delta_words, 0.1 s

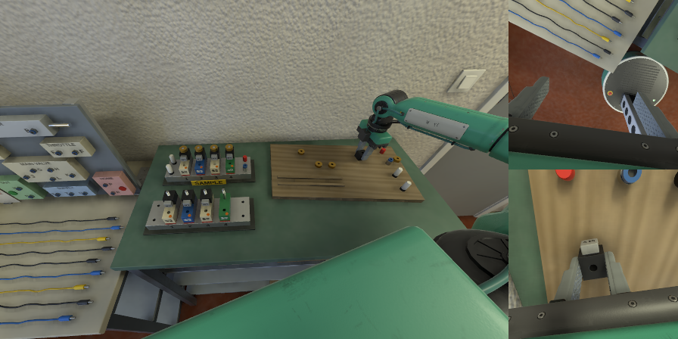R 414 526 543, 1 100 -1, 19 -1 -98, 29. L -533 277 78, 0 100 0, 94 0 34, 110. Base. Head -20 49. Camera 567, 0 75 66, 100 0 0

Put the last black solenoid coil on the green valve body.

R left 3 up 7 near 1 tipaway 0 close 10 L right 0 tipaway 0 B500500500
